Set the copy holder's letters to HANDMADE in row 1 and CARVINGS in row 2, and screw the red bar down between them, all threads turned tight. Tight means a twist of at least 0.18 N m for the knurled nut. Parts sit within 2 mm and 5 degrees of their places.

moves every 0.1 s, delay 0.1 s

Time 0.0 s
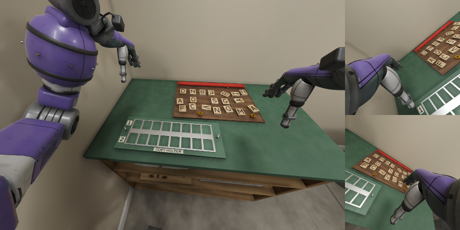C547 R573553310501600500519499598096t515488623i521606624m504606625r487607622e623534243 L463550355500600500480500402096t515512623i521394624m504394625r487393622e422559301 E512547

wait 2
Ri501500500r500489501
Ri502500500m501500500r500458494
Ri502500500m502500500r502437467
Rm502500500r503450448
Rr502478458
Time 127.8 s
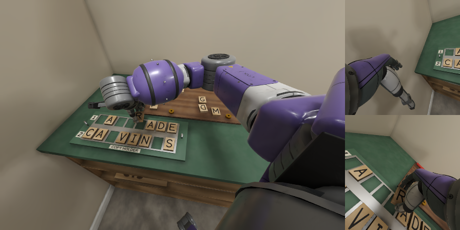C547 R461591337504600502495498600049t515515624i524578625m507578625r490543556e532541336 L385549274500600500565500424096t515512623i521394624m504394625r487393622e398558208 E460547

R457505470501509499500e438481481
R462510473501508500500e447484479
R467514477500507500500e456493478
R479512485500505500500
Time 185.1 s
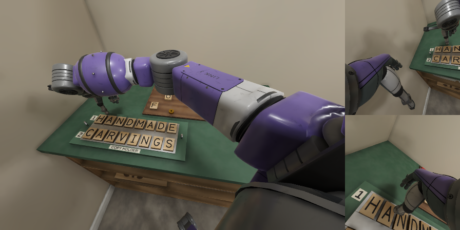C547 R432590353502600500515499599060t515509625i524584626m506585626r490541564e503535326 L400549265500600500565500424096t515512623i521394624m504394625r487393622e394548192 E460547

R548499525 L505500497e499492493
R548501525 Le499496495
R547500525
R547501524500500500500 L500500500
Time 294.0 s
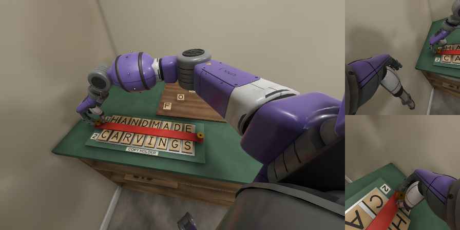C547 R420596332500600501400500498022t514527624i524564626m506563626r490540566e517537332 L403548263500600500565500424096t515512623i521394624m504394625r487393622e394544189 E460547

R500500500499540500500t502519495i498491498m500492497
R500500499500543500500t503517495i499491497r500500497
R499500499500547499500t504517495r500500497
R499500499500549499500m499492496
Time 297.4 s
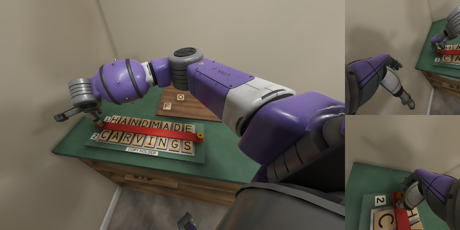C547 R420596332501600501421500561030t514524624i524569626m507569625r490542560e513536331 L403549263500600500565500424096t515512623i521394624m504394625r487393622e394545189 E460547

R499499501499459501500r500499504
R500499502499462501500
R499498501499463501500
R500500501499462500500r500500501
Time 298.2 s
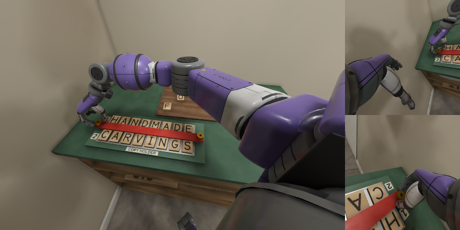C547 R420596332500600500411500454029t515525624i524569626m507569625r490540566e511542329 L403548263500600500565500424096t515512623i521394624m504394625r487393622e394544189 E460547

R500500500501497500500
hold
hold
R500500501500502500500t500505500i500494500m500495500
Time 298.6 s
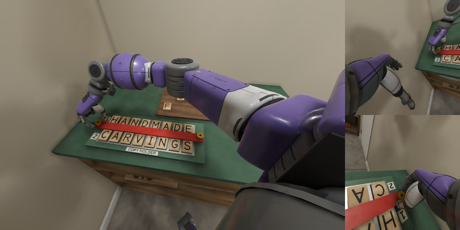C547 R420596332500600500417500445029t515525624i524569626m507569625r490540566e509542328 L403549263500600500565500424096t515512623i521394624m504394625r487393622e394545189 E460547

R500500500500506500500
R500500500500517500500t500505500i500494500m500495500
R500500500500527500500t501500500i500499500m500494500
R500500501500534499500m500494500
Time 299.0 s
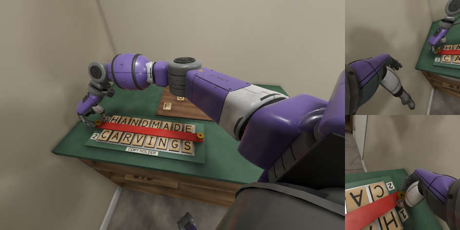C547 R420596332500600500411500455022t514527625i524564626m507564626r490540566e512541330 L403549263500600500565500424096t515512623i521394624m504394625r487393622e394545189 E460547

R500500500500536499500t501505499i500496499m500498499
R501500499500538500500t502512497i499492498m499496497r500500498
R501500499500539500500t502519495i499490497m499494496r500500497e505501501
R500500499500540500500t503519494i498490497m499492496
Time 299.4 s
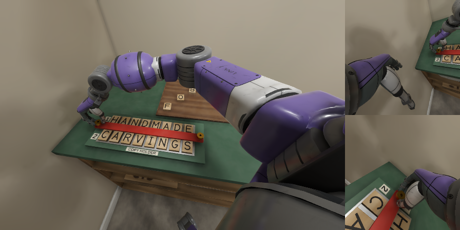C547 R420596332500600500401500512020t513528624i524563626m506563626r490541565e518536333 L403549263500600500565500424096t515512623i521394624m504394625r487393622e394544189 E460547

R500500500500544500500t504518495m500491496r500500497
R499500500500547500500r500500497
R499500500500549500500
R499500499500550499500m499492497r500500497
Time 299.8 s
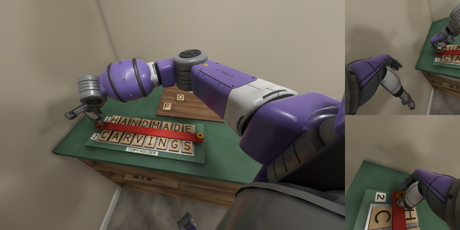C547 R420597332500600500421500561019t513529624i524563626m507562625r490541562e514538331 L403549263500600500565500424096t515512623i521394624m504394625r487393622e394545189 E460547

R499500499500550499500
R499500499501550499500e459502475
R499500499501549499500m500493497r500501498e458498471
R499500500500548499500
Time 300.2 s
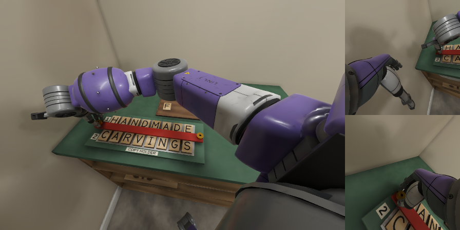C547 R420597332499600500482500598019t512529624i524563626m506562625r490541559e499540323 L403549263500600500565500424096t515512623i521394624m504394625r487393622e394545189 E460547

R499500500500542499500
R499500499500533499500t506518495r500501498
R500501499500520499500
R500500500500508499500
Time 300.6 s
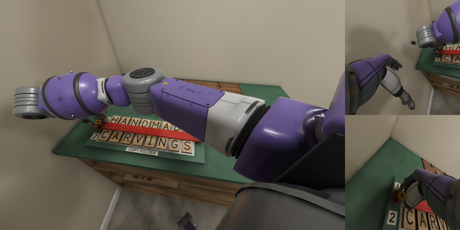C547 R420596332499600500544500590019t512529624i524562626m506562625r490542556e484541309 L403549263500600500565500424096t515512623i521394624m504394625r487393622e394545189 E460547

R499500500
hold
Rt507519495r499501500
R500500500500500500500
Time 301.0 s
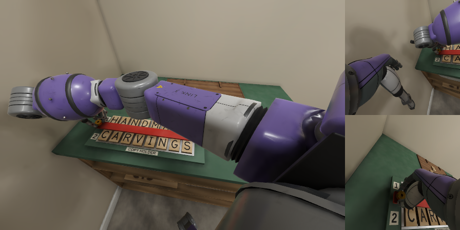C547 R420596332500600501547499588019t512529624i524562626m506562625r490542556e483541308 L403549263500600500565500424096t515512623i521394624m504394625r487393622e394545189 E460547

hold
hold
hold
R499500500499498499500t506517495i499491497
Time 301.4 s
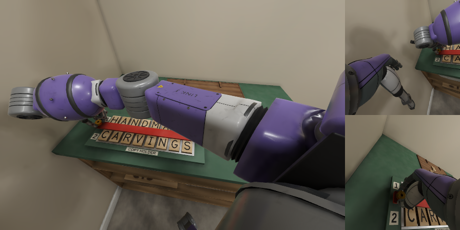C547 R420596332499600501547499589019t513529624i524563626m506562625r489543556e483541309 L403549263500600500565500424096t515512623i521394624m504394625r487393622e394545189 E460547

R499501500499494499500t503508498i499496499m500497499
R499500501499484500500t500499500i499500500m500501500
R499500501499472500500i500501500
R499500501499461500500t500498500i500501500m500502500
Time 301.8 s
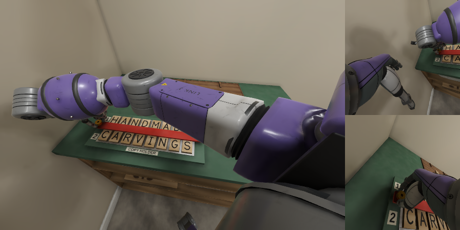C547 R420596332499600501532499595022t513527625i523564626m506563625r489543556e486541311 L403549263500600500565500424096t515512623i521394624m504394625r487393622e394545189 E460547

R500501500499454499500t500499500i500502500m500502500e536495531
R501500500499451500500t500497500i500504500m500503500
R501500500499452500500t501497500i500505500m500504500r500498504e539493526
R500500500500452500500i500503500r501497506
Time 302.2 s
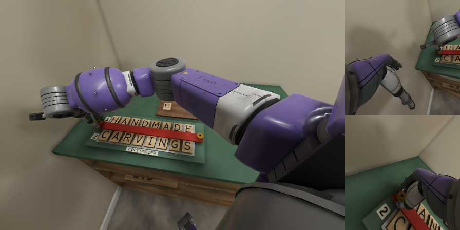C547 R420597332500600500459500591029t513524625i523568626m506567625r489543557e504539326 L403549263500600500565500424096t515512623i521394624m504394625r487393622e394545189 E460547

R500500500500450500500t502501500r501497507
R501501500499450500500r500499506e530497514
R500500501499451501500r500500504
R499499501499455501500e514493506
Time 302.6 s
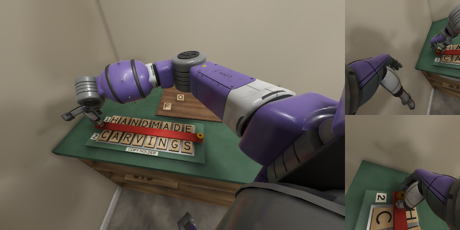C547 R420597332501600501409500541030t515524625i523569626m506569625r490540565e516538332 L403549263500600500565500424096t515512623i521394624m504394625r487393622e394545189 E460547

R499499501499459501500r500500501
R499499502499461501500r500500501
R500500501499461500500
R500500500499461500500
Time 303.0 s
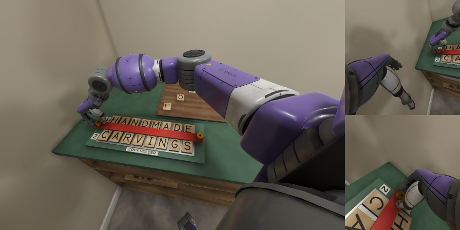C547 R420597332500600500400500492030t515525625i523569626m506569625r490540566e517538333 L403549263500600500565500424096t515512623i521394624m504394625r487393622e394545189 E460547

R500500500500464501500
R499500500500470501500
R499500500500482500500
R500500500500493500500
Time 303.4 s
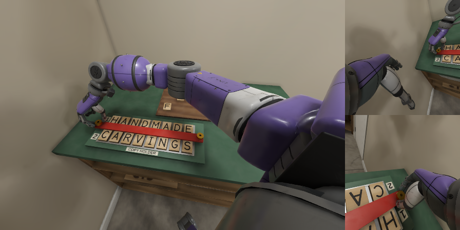C547 R420597332500600500415500447030t515525625i523569626m506569625r490540566e510543329 L403549263500600500565500424096t515512623i521394624m504394625r487393622e394545189 E460547

R501500500
hold
Rt500504500i500495500m500497500
R500500500500502500500t500506500i500493500m500495500
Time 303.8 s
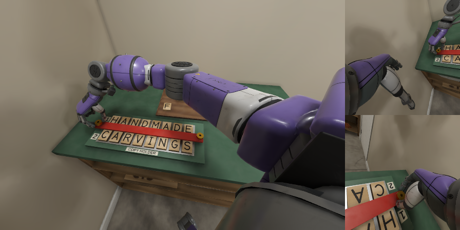C547 R420597332500600500416500445029t515525625i523569626m506569625r490540566e508543328 L403549263500600500565500424096t515512623i521394624m504394625r487393622e394545189 E460547

R500500500500506500500t500506500i500493500m500495500
R500500500500517500500t500501500i500493500m500495500e514493508
R500500501501527500500i500498499m500495500
R500500501500534500500m500495500
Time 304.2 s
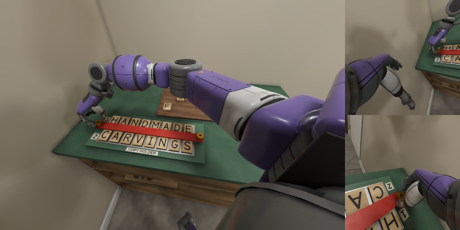C547 R420597332500600500408500460022t514526625i524563627m506563626r490540566e511542329 L403549263500600500565500424096t515512623i521394624m504394625r487393622e394545189 E460547

R500501500500537500500t501505499i500494499m500499500
R500501500500538500500t502512497i499491498m500497498r500500499
R500500499499539500500t503518495i498489497m500494496r500500497e502492502
R500501499499540499500t504521494i498488496m500492496
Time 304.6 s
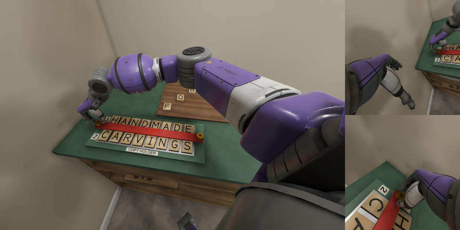C547 R420597333500600501401500512020t513527625i525562626m506561626r490540566e517536333 L403549263500600500565500424096t515512623i521394624m504394625r487393622e394545189 E460547

R500501499500543499500i498488496r500500497
R500500499500547500500r500500497
R499500499500549500500t506520494
R499501499500549499500r500500497e465502483
